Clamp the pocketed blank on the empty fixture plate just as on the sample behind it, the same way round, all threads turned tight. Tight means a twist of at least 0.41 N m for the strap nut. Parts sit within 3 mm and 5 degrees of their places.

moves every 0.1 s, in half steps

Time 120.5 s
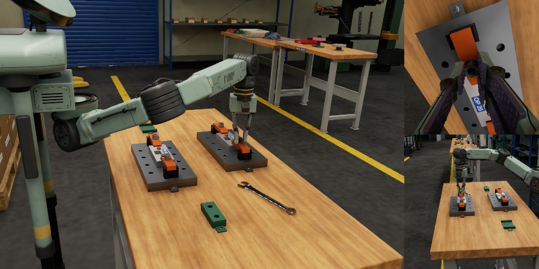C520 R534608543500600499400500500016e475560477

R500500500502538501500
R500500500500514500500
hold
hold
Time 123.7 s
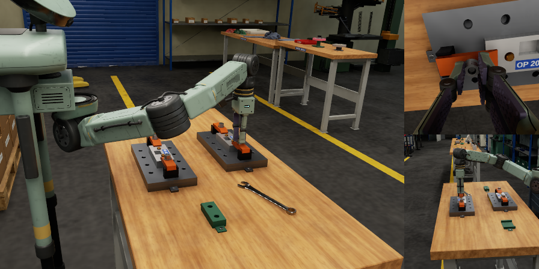C520 R534608543500600500487500599017e478568476

R497500501500616500500e491480501
R497500501500620500500
R497500501502618501500
R499500502502622501500
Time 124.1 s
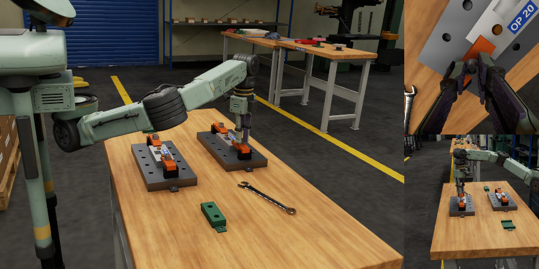C520 R534608543500600500565500576016e476564476

R499500502500620500500
R499500502500618500500e494482504
R499500502500620500500e502502501
R499500502500618500500e503504499
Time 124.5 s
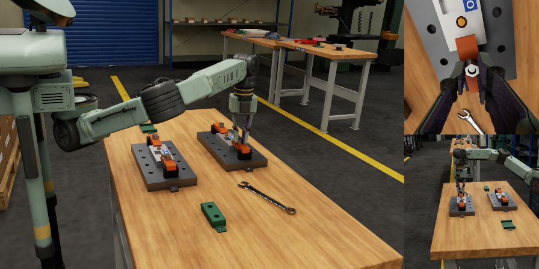C520 R534608543500600500600500509016e475561477

R499500502501618498500e501502498
R502500501501622498500e499502497
R502500501503620499500
R502500501500620500500e499504497
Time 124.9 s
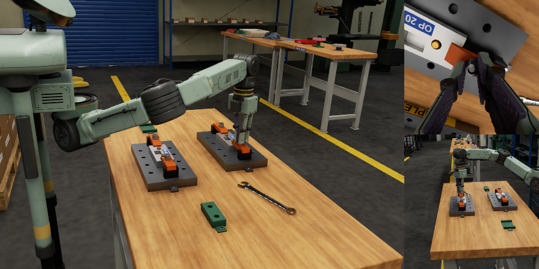C520 R534608543500600500564500423016e475560477

R502500501500620500500
R502500501500620500500e503508499
R501500498501620498500e501502498
R501500498501616498500e500504496
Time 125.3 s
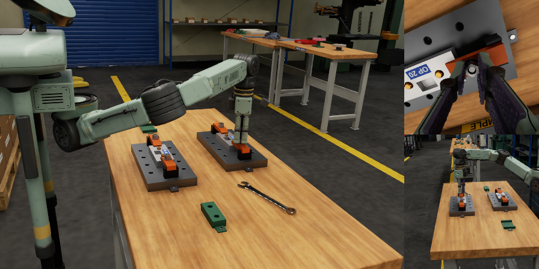C520 R534608543500600500484500401016e475561477

R501500498501620498500e499500497
R501500498500620500500
R501500498500620500500e500500500
R499500497500620500500
